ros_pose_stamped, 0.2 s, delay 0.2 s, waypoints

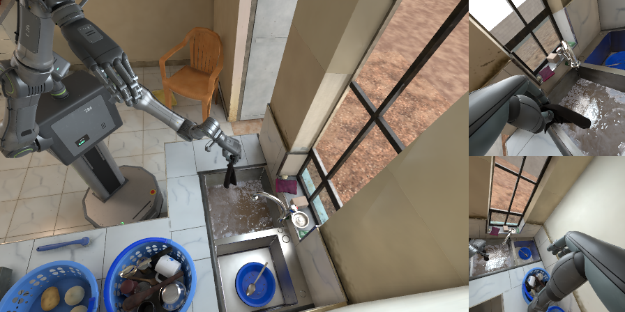R 592 -19 1659, 0 0 -100, 100 0 0, 114, tips 18 -13 147, 25 124 148, 5 125 149, -15 125 145, -33 123 122. L 771 329 1038, 2 1 -100, -91 -41 -2, 0, tips 21 -54 144, 26 -70 150, 5 -62 147, -15 -60 145, -32 -63 130. Camera 1111 -316 2103, -26 52 -81, 83 55 8
right_pose: {position: {x: 0.5922, y: -0.0195, z: 1.6588}, orientation: {x: -0.707, y: -0.707, z: 0.001, w: 0.000}}
right_gripper: {position: 0.1142}
right_thumb: {thumb_x: 0.0177, thumb_y: -0.0127, thumb_z: 0.1470}
right_index: {index_x: 0.0251, index_y: 0.1241, index_z: 0.1484}
right_middle: {middle_x: 0.0047, middle_y: 0.1246, middle_z: 0.1491}
right_ring: {ring_x: -0.0149, ring_y: 0.1251, ring_z: 0.1447}
right_little: {little_x: -0.0334, little_y: 0.1230, little_z: 0.1224}
left_pose: {position: {x: 0.7714, y: 0.3289, z: 1.0376}, orientation: {x: -0.839, y: 0.544, z: -0.006, w: 0.009}}
left_gripper: {position: 0.0000}
left_thumb: {thumb_x: 0.0208, thumb_y: -0.0544, thumb_z: 0.1444}
left_index: {index_x: 0.0262, index_y: -0.0697, index_z: 0.1499}
left_middle: {middle_x: 0.0054, middle_y: -0.0618, middle_z: 0.1469}
left_ring: {ring_x: -0.0150, ring_y: -0.0604, ring_z: 0.1451}
left_little: {little_x: -0.0324, little_y: -0.0634, little_z: 0.1303}

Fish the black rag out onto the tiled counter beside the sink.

right_pose: {position: {x: 0.5921, y: -0.0199, z: 1.6592}, orientation: {x: -0.707, y: -0.707, z: 0.001, w: 0.000}}
left_pose: {position: {x: 0.7217, y: 0.3477, z: 1.0162}, orientation: {x: -0.836, y: 0.549, z: 0.001, w: 0.005}}
left_thumb: {thumb_x: 0.0225, thumb_y: -0.0788, thumb_z: 0.1320}
left_index: {index_x: 0.0237, index_y: -0.0470, index_z: 0.1405}
left_middle: {middle_x: 0.0057, middle_y: -0.0564, middle_z: 0.1443}
left_little: {little_x: -0.0326, little_y: -0.0642, little_z: 0.1303}
